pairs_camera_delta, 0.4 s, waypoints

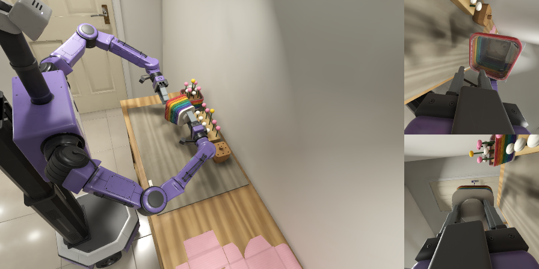R -62 -82 1110, -39 -74 55, -5 61 79, 56. L -198 -183 1195, 37 92 -13, 35 -26 -90, 34. Base. Camera 989, 12 -66 -74

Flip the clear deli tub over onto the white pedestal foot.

R: position x=+30 y=+26 z=-25 rotation rx=+17.9 ry=-9.2 rz=+7.8 grip=-10 | L: position x=+54 y=+44 z=-40 rotation rx=-16.0 ry=+2.8 rz=-9.1 | base forward=+0 left=+0 turn_left=+0.0
